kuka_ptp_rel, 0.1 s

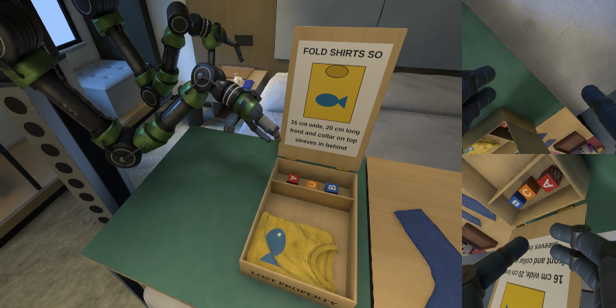R joints -9 17 113 -44 -73 -115, 677 -222 203, 61 -4 -79, -45 80 -39, 20, tips 0 -19 145, 12 19 146, -12 18 146. L joints -23 18 135 -39 -97 -148, 548 121 274, 42 0 -91, 79 50 37, 84, tips 0 51 145, 12 -50 147, -12 -50 147. Torso joints 568. Base. Camera 603 -748 607, -7 75 -66, 100 3 -7

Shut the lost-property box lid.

R: PTP_REL {A1 -0.89, A2 -1.26, A3 2.15, A4 -1.08, A5 0.75, A6 3.16}
R: GRIP(19.2)
L: GRIP(85.0)
